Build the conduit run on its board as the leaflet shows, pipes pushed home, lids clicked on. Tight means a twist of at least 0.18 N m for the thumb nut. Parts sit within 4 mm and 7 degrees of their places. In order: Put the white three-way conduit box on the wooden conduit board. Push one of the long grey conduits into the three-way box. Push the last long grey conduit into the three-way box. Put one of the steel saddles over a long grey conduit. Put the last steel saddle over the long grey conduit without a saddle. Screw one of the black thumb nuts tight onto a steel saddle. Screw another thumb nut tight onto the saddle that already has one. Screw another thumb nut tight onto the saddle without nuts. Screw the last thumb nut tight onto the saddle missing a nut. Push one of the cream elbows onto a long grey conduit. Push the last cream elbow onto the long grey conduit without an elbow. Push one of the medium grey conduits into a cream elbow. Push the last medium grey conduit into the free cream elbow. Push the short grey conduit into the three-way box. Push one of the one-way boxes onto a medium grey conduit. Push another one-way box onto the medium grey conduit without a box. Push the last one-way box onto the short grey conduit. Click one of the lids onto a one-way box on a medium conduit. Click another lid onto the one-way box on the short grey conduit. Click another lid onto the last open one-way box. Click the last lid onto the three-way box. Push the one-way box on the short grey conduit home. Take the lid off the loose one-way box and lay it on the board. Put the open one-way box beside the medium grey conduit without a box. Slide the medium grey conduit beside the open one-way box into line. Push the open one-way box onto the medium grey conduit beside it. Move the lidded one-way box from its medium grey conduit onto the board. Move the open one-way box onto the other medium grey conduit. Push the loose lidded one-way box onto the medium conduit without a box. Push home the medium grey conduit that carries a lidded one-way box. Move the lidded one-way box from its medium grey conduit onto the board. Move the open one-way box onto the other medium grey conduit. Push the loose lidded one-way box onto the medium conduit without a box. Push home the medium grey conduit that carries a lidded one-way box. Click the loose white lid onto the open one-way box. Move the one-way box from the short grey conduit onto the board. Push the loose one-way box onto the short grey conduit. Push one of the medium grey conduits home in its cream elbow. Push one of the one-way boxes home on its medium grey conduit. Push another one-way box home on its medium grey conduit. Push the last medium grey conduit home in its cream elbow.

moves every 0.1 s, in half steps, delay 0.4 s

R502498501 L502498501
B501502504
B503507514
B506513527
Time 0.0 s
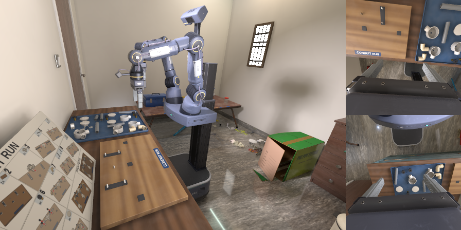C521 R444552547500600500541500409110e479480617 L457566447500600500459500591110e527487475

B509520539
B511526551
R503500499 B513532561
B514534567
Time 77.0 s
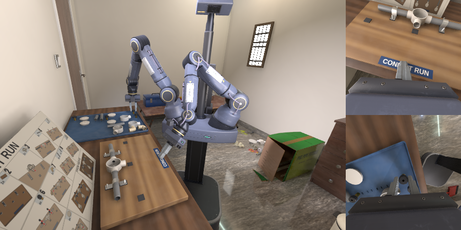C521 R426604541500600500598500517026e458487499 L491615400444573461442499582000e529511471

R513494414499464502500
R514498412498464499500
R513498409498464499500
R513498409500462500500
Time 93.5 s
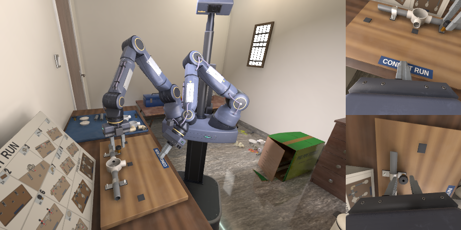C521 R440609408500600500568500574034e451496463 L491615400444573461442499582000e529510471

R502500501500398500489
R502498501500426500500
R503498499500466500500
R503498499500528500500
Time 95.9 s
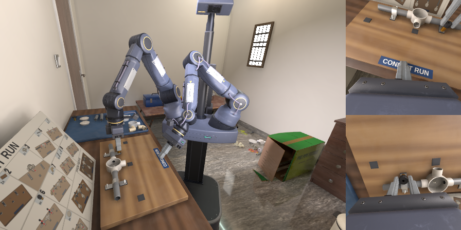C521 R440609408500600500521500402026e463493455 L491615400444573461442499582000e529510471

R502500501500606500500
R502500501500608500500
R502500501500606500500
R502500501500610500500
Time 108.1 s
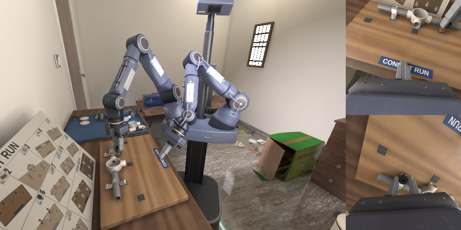C521 R440610408500600500562500422026e460493457 L491615400444573461442499582000e529510471

R502500501500606500500
R502500501499608502500
R502500501499602502490
R502500501500576500500
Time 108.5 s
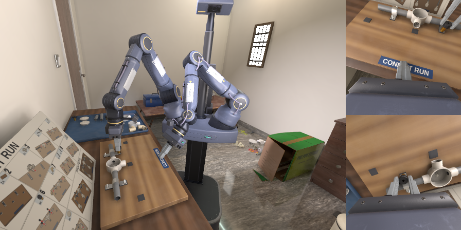C521 R440610408500600500489500401026e464493454 L491615400444573461442499582000e529510471

R502500501500542500500
R502500501500528500500
R502498501500526500500
R502498501500536500500
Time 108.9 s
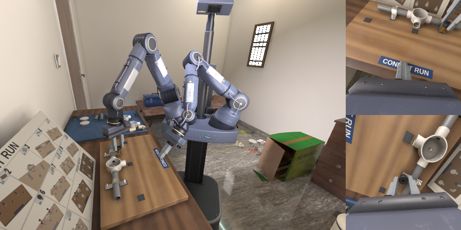C521 R440610408500600500431500428026e470492450 L491615400444573461442499582000e529510471

R502498501500546500500
R503500499500548500500
R503500499500544500500
R502500501500528500500
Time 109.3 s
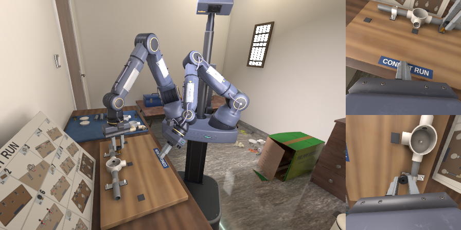C521 R440610408500600500417500444025e471492449 L491615400444573461442499582000e529510471

R502500501500512500500
hold
hold
R502500501500502500510
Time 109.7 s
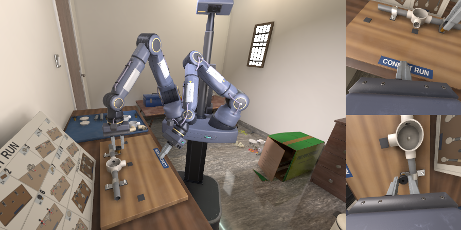C521 R440610408500600500404500472026e474492447 L491615400444573461442499582000e529510471

R502500501500502500508
hold
hold
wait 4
R502498501
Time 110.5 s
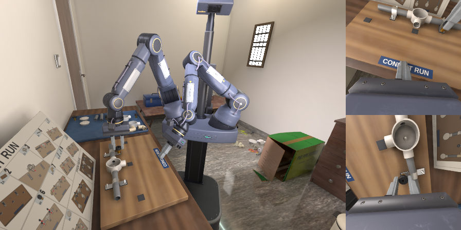C521 R440610408500600500403500474026e474492447 L491615400444573461442499582000e529510471

hold
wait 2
R503472504499498502500
R501448510499494502505
R501452532500478500500
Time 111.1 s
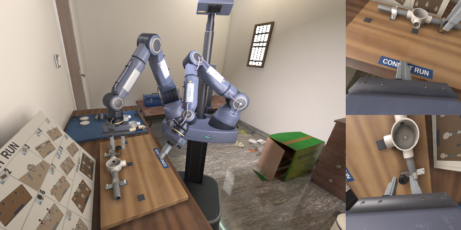C521 R440610408501600500403500475034e474492447 L491615400444573461442499582000e529510471

R498472558502462501500
R495484584500446500500
R495492602500434500500
R495496606502432501500
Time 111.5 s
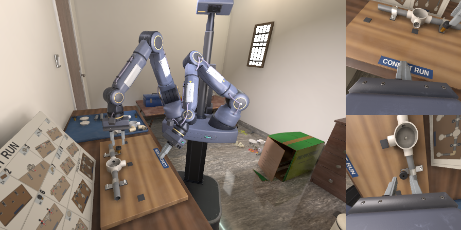C521 R440602411500600499405500467039e475488454 L491615400444573461442499582000e529510471

R494496608502430501500
R494496608502430501500
R493496605500432500500
R494496608503430499500
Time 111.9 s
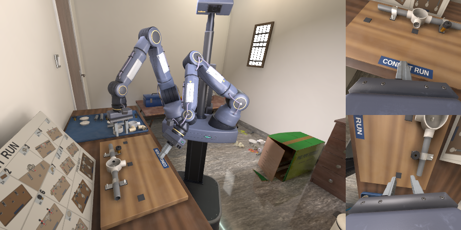C521 R439600431500600499430499429039e471483473 L491615400444573461442499582000e529510471

R495496609503428499500
R495496606502430501500
R494496608502430501500
R494496608502428501500
